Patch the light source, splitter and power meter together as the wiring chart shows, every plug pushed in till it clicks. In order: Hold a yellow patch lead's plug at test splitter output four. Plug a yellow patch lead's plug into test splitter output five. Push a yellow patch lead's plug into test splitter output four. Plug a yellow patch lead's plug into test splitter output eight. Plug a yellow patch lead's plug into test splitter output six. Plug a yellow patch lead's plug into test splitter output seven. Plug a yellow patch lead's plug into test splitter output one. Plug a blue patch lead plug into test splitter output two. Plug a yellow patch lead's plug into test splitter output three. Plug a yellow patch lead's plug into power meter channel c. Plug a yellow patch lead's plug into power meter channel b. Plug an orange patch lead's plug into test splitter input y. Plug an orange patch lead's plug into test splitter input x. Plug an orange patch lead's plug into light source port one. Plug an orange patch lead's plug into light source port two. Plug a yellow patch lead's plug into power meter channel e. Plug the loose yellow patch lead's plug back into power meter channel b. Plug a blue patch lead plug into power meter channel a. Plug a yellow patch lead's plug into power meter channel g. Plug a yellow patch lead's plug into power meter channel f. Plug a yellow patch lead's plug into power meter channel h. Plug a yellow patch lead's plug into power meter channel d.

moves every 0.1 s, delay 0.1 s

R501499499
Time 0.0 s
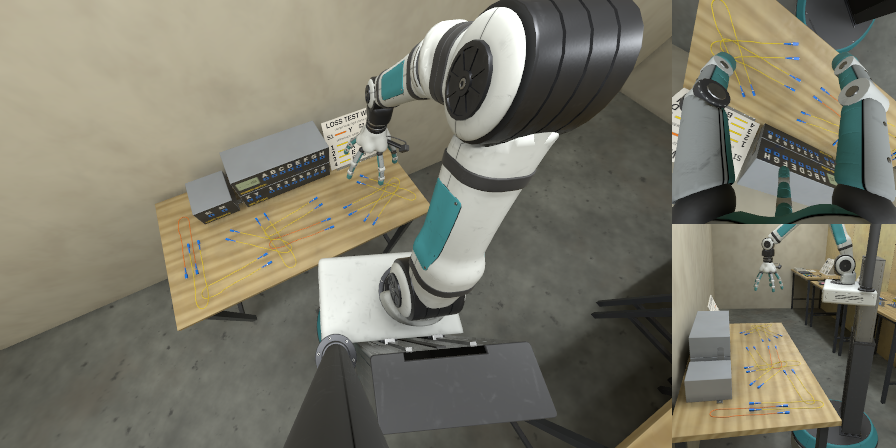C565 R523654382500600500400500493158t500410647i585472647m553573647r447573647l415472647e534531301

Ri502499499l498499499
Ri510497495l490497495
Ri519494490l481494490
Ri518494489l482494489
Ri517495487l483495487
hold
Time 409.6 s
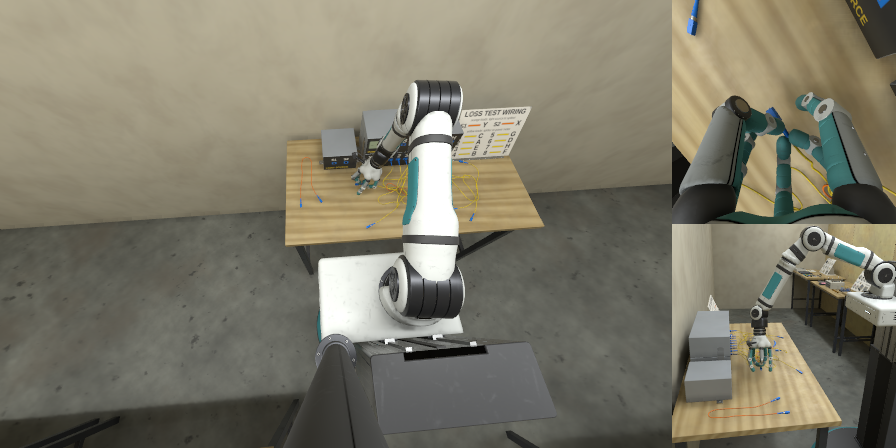C565 R525724407469595498595531507011t500487632i533489653m508511633r492511633l457486658e542579352

Ri486504495l508503499
Ri487504495l511503499
Rl513504498
hold
Rl505502498
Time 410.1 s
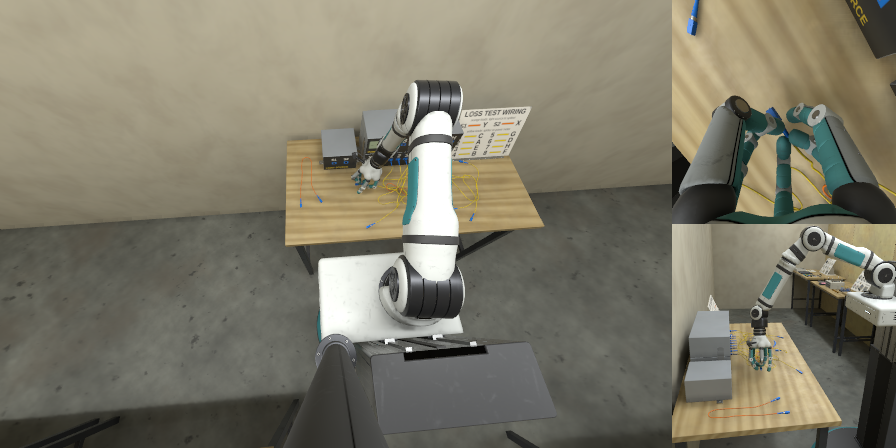C565 R525724407469595498595531507011t500487632i517494647m508511633r492511633l466489656e542579352

Rl505502498
hold
hold
Rt500497507i494502500l511503496
Rl514505495
Rt500498507i494502499l513504495
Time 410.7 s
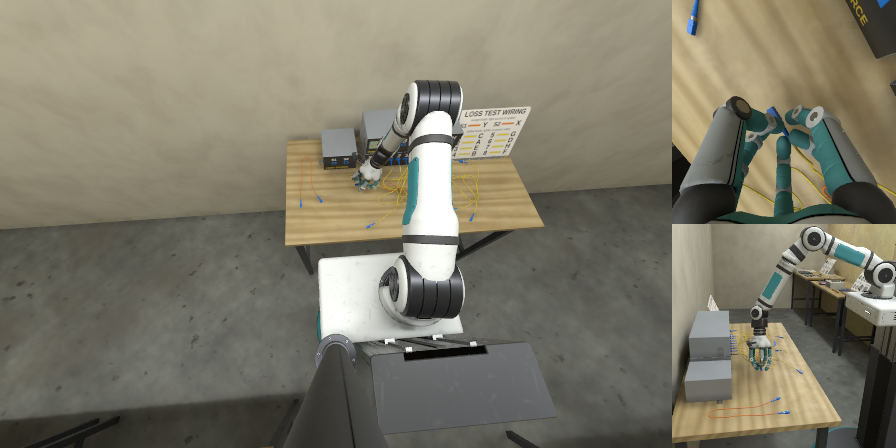C565 R525724407469595498595531507012t500486636i514495647m508511633r492511633l478493652e542579352

Rt500497506i495502499l511504496
Rt500496506
Rt500492507i494502499
Rt500488507i494502499l506502497
hold
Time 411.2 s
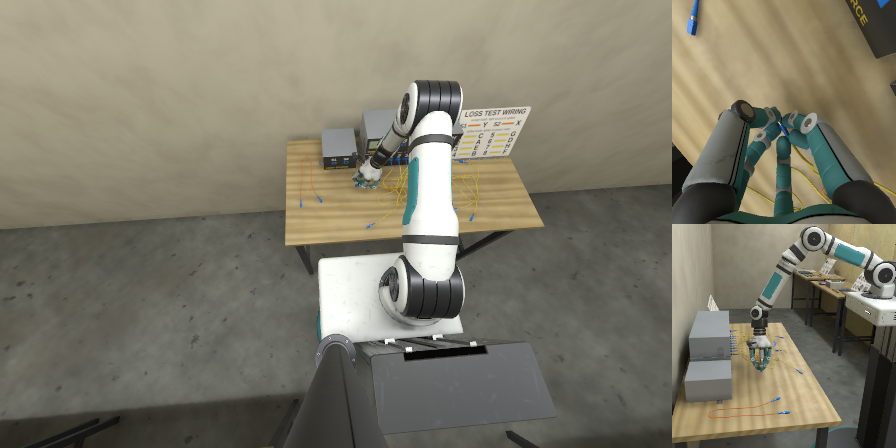C565 R525724407469595498595531507017t500478647i509497648m508511633r492511633l489497648e542579352

Rt500500499i498500498l504501498
Ri499499499l507501497
Ri500498499l510501495
Ri498498498l512502494
Rt500500499i493500496m504505499r496505499l511503493
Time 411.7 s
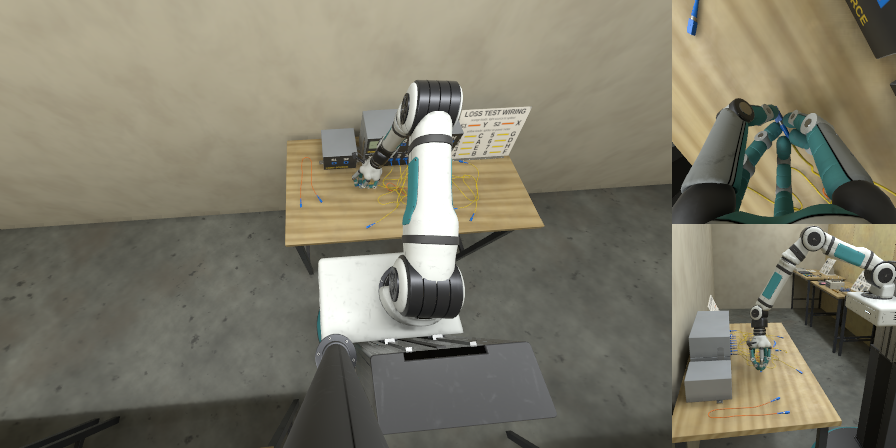C565 R525724407469595498595531507019t500475647i511497648m509511633r492511633l491497647e542579352

Rt500501499i488502493m504506501r496506501l513504492
Rt500501498m506510506r493510506l512503493
Rt500501498m506511506
Rt500500499i489500494m503506504r497504504l511501494
Rt500499501m502502503r498502503
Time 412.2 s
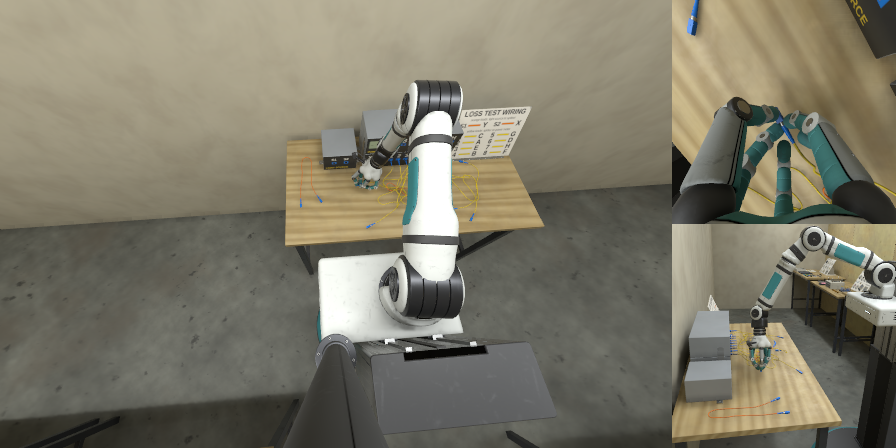C565 R525724407469595498595531507034t500477645i510498647m516522638r485520638l493498646e542579352

Rt500499502r499502503
hold
hold
hold
Rt500508500m500500501
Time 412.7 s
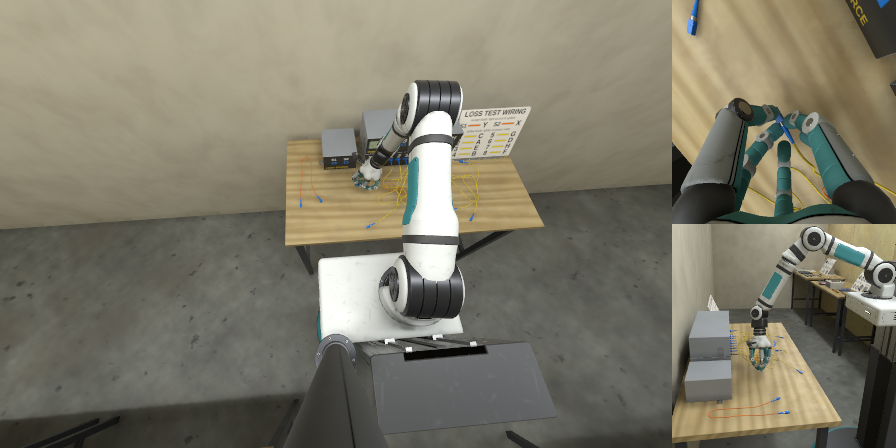C565 R525724407469595498595531507038t500476647i510498647m517523640r484523641l493498647e542579352

hold
Rt500510500
Rt500511498
Rt500513497l511500494
Rt500512495l511499494
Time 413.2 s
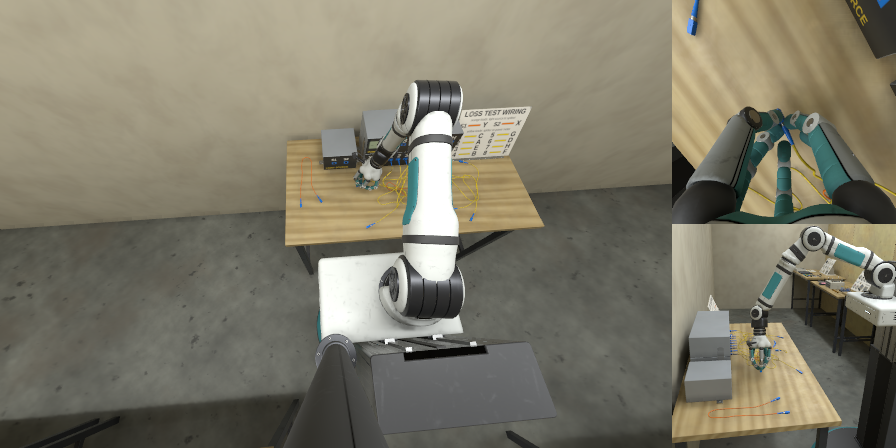C565 R525724407469595498595531507032t500485648i511500647m517523641r484523641l492500646e542579352

hold
hold
hold
R501490489499501500500
R503480478498502501500
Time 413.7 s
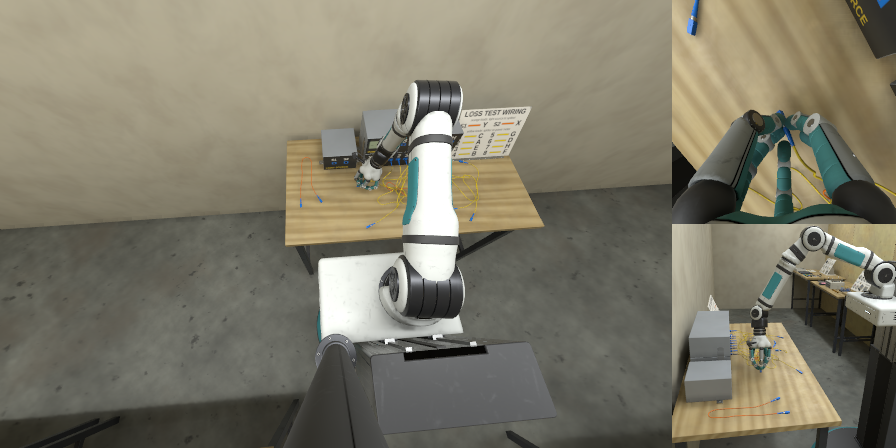C565 R525724406469595497595531507029t500489647i511501647m517523641r484523641l492501646e542579352

R508472470497506503500
R513470470497512505500
R518475479498519508500
R523482490499524511500
R526486498500526512500
